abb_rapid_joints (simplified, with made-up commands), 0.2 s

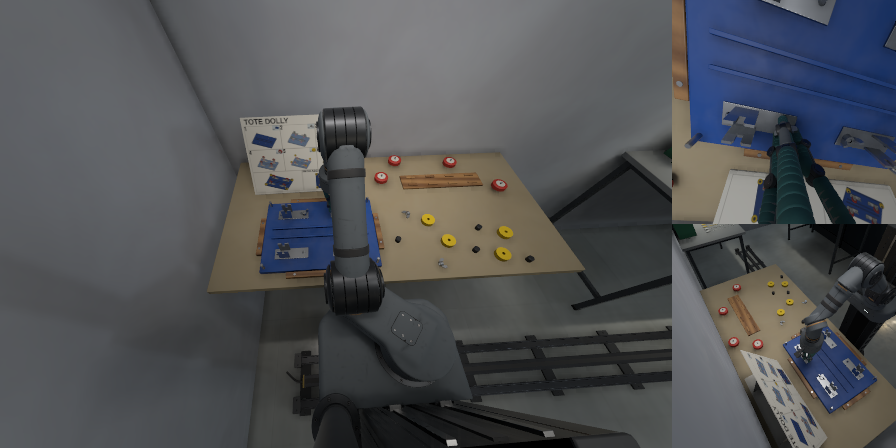R joints -50 48 40 98 -13 49 113, 552 134 41, 0 0 -100, -84 54 0, 17. Torso joints 731. Base. Camera 11 164 733, 56 -4 -83, -6 -100 0
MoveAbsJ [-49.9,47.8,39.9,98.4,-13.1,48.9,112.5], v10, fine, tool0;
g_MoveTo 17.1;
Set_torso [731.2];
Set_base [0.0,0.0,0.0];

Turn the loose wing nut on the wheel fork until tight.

MoveAbsJ [-52.2,50.6,40.8,96.5,-13.6,50.3,134.7], v60, fine, tool0;
g_MoveTo 1.4;
Set_base [0.0,-0.1,0.0];
